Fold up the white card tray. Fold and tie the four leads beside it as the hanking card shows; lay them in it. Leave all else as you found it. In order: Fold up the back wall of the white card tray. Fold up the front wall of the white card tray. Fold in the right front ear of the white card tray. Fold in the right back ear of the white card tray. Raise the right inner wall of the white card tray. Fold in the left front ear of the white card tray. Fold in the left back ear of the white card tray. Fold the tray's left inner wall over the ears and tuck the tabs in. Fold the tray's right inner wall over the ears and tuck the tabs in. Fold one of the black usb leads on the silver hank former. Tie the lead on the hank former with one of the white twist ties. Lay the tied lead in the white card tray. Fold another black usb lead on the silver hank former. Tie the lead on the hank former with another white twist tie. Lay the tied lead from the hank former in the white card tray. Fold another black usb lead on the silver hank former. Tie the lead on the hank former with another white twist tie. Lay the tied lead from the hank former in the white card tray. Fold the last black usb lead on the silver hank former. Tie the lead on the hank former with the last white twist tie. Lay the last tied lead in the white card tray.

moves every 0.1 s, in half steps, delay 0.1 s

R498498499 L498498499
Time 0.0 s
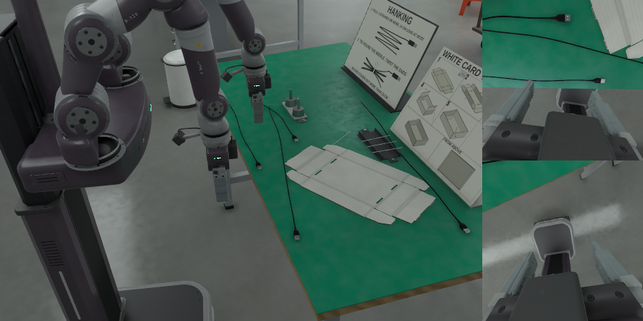C534 R477677486500600500508500400094e460552481 L500679578499600500507500400094e465561572

B502498503
B506494512
B512488525
B519481539
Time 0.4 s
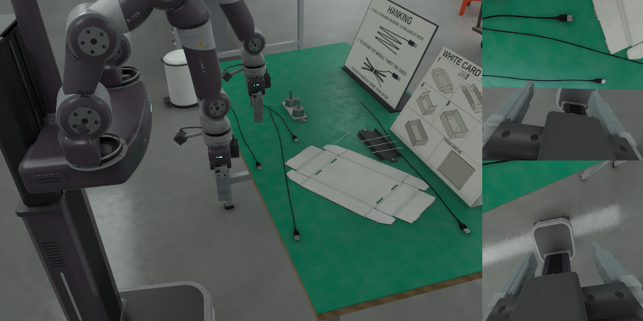C534 R480676487500600500511500401094e463552481 L500678580499600500511500401094e466561572

B526476550
B531471559
B535468567
R500500500 B538465574
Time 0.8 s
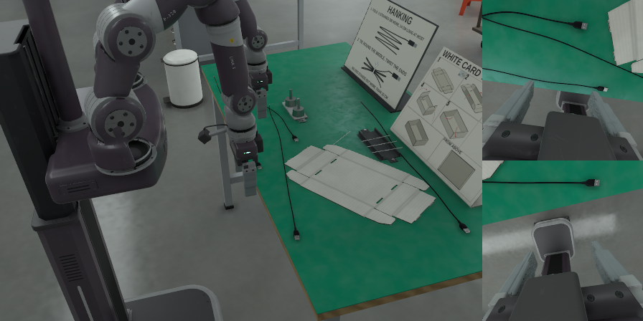C534 R497676491500600500527500404094e481552483 L501679586499600500527500404094e468561573

B541464578
B542463580
B541463579
B540464577
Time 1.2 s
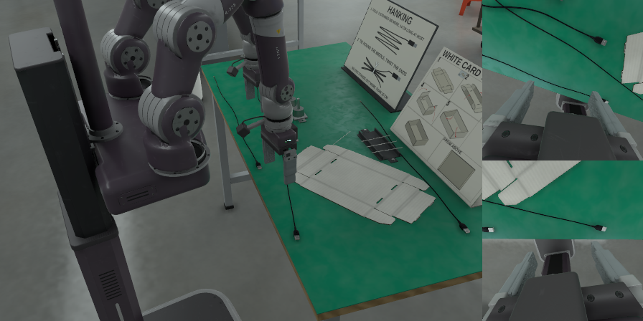C534 R521677504500600500551500414094e505552490 L501679597499600499551500414094e471561575

B537466572
B533470565
B528474556
B523478545
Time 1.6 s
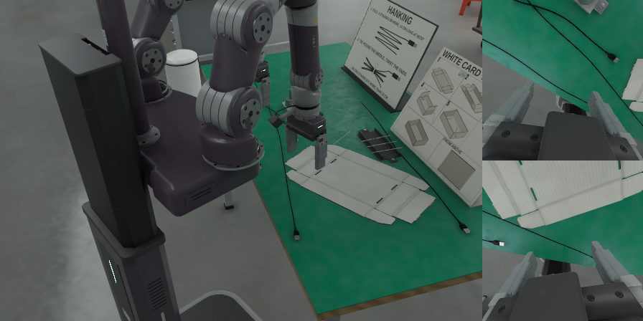C534 R534677515500600500564500424094e522552501 L499679603499600499564500423094e473561578

B517483533
B511490521
hold
hold
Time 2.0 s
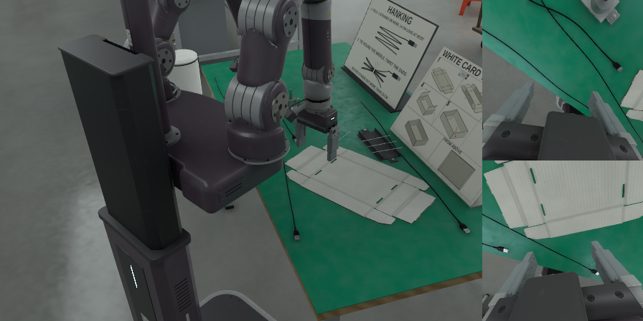C534 R539677520500600500570500428094e528552505 L498679606499600499569500428094e474561579

hold
hold
hold
R509498500500494500495 L508498493
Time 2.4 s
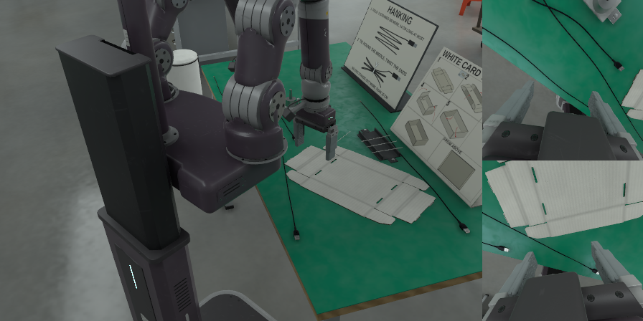C534 R538676520500600500569500428094e528552505 L497679606500600499569500428094e474561579

R544490507499464502500 L536488456
R583480513501432503495 L568478416
R607476514503416504500 L586474394
R613476515501412503494 L588476390
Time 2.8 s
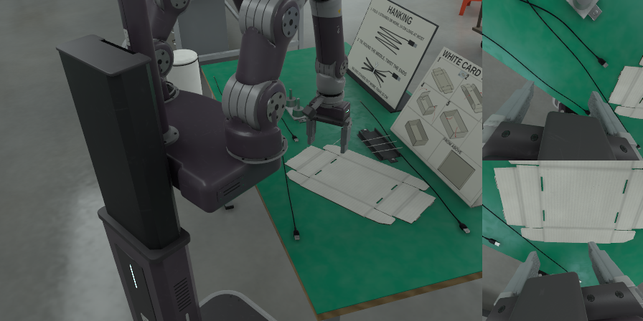C534 R552673523498600500592502461084e535552502 L509675592499600500569501428094e481558569

R611476516499412502500 L589474393498498499500
R610474518499412502495 L588474394
R610474518502412501500 L586474394
R610474518502412501495 L587474392499500497500
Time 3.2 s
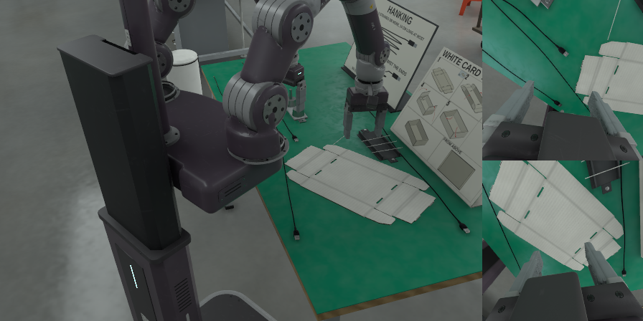C534 R579668527496600498595504531068e545556500 L530670568499600500570501429094e489557554

R610476518502412501500 L589474393
R602476516502418501500 L587474392
R564484510500448500500 L587474392
R523492503499480497500 L581476400498498499500
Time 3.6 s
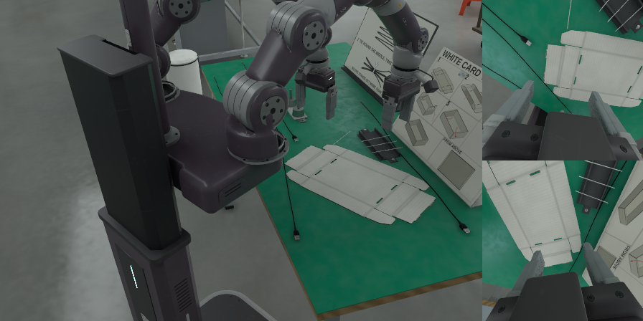C534 R595664530495600497572506569068e553563501 L547666549499600501570501429094e496560541

R500496500499496497500 L549484435
L517492475
R496498503
hold
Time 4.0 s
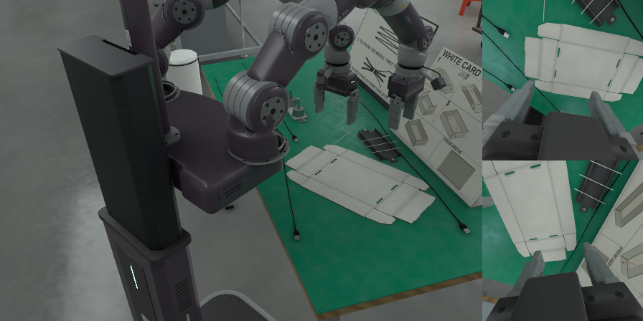C534 R596664530496600496571505571068e553563501 L553664541499600500571501429094e499563537

L497498501
hold
R496496498 L496496498
L494496499
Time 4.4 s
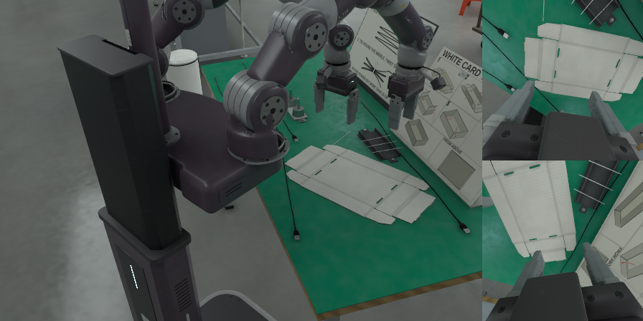C534 R596664530496600496571505570068e553563501 L554663541500600500571500429094e499562537

R496496500
hold
hold
R497500501
R497506501e502510501 L497506501e502508501
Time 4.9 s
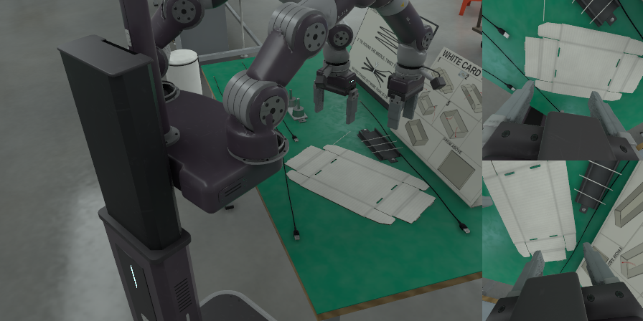C534 R596664530496600496571505570068e553563501 L553663541500600500571500429094e499562537

R496520500e502524501 L497522501e502524501
R496536500e502538501 L497538501e502538501
R497550501e505548503 L497550501e504548500
R500546500e504546502 L497546501e504544502
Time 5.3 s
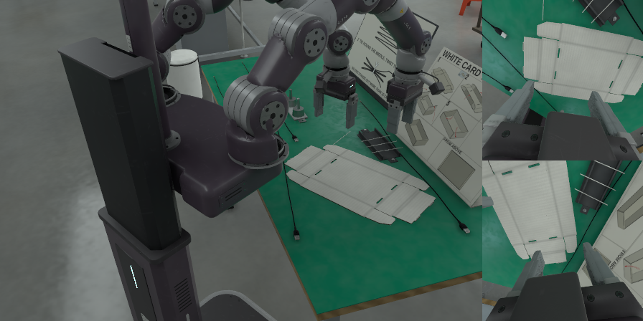C534 R596671530496600496571505570068e554570501 L553671541500600500571500429094e499569537

R498538499e502542501 L498538499e502540501
R496534500e500538500 L496534498e500538500
R494534499e500538500 L496534498e500538500
R496534500e502538501 L497534501e500538500
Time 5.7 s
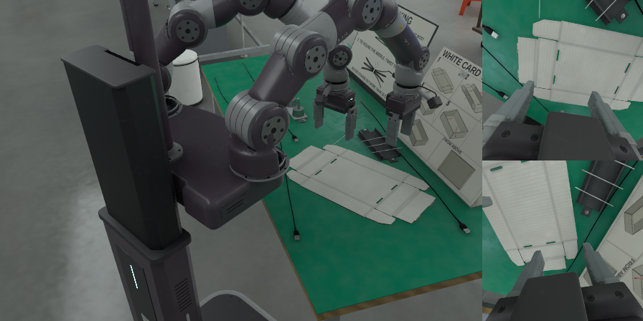C534 R596679530496600496571505570068e554578501 L553678541499600500571500429094e499577537

R498532499e502538501 L497534501e500538500
R498532499e500538500 L497532501e499538502
R498526499e499536497 L497526501e497534501
R497512501e498522499 Le496522500
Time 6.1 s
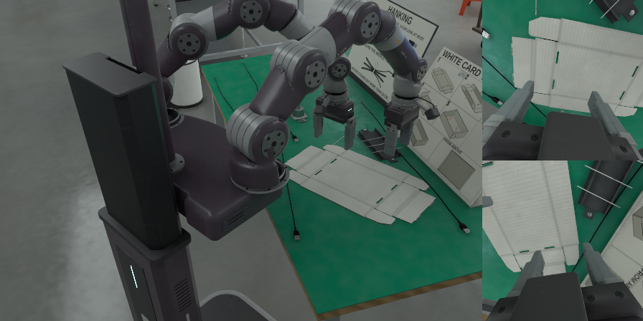C534 R596686530496600496571505570068e554585501 L553686541500600500571500429094e499585537

hold
hold
hold
hold
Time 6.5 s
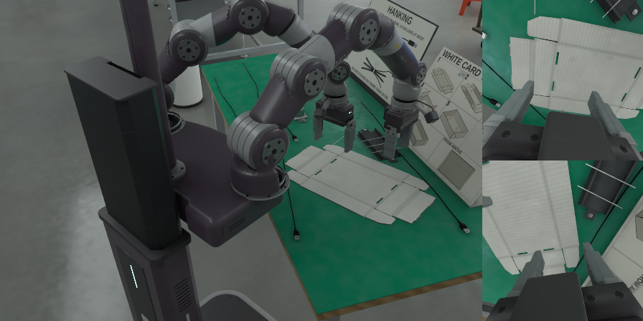C534 R596687530496600496571505570068e553586501 L553686541500600500571500429094e498585537

R500536500 L498540499
R500574500500498500500 L497580496
R502594501 L497602496
R502586501501498498500 L499594497
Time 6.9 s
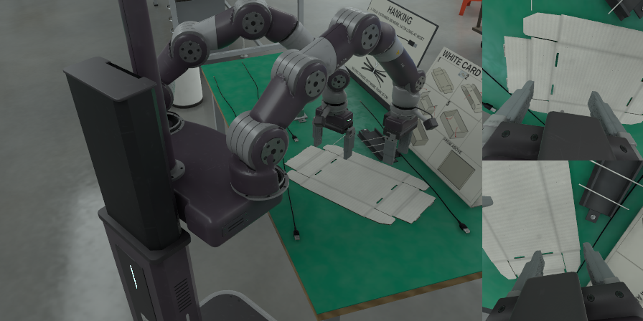C534 R596697530496600496570506571068e557594504 L553697540499600500571501429094e503594537

R499558502 L496566498499500497500
R496530500 L496534500
R497514501 L497518501
R496516498 L496522500
